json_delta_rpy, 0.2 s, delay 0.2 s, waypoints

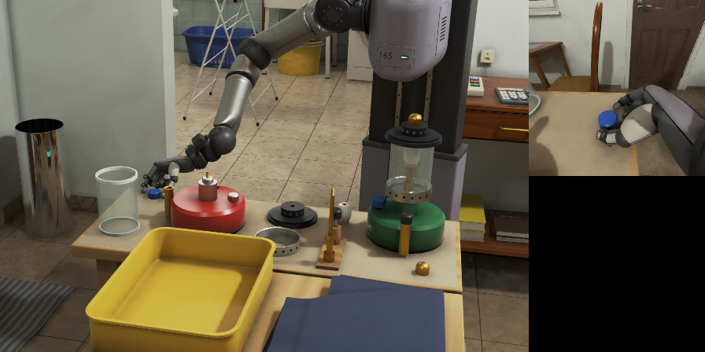R 434 -461 11, 76 -4 -65, -5 -100 0, 26, tips 13 12 104, 13 66 105, 5 36 63, -9 34 56. Base. Camera 1799 522 720, -83 -42 -37, -46 89 2

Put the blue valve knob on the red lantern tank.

{"arm": {"position": {"x": -0.2, "y": 0.1, "z": -0.2}, "rotation": {"roll": -0.2, "pitch": -0.4, "yaw": -0.7}, "grip": 0.23, "thumb": {"thumb_x": 0.0, "thumb_y": 5.8, "thumb_z": 0.0}, "index": {"index_x": 0.0, "index_y": -6.4, "index_z": 0.0}, "middle": {"middle_x": 0.0, "middle_y": 0.0, "middle_z": -0.6}, "ring": {"ring_x": 0.0, "ring_y": 0.0, "ring_z": 0.1}}, "base": {"forward": 0.0, "left": 0.4, "turn_left": 0.0}}
